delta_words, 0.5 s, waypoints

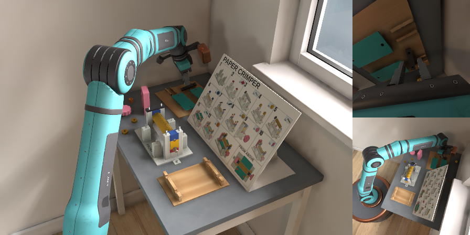R 38 845 1410, 20 97 13, -32 -6 95, 32. Camera 903, 0 60 80, 100 0 0

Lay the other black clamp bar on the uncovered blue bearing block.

R right 2 down 18 tipaway 0 close 8
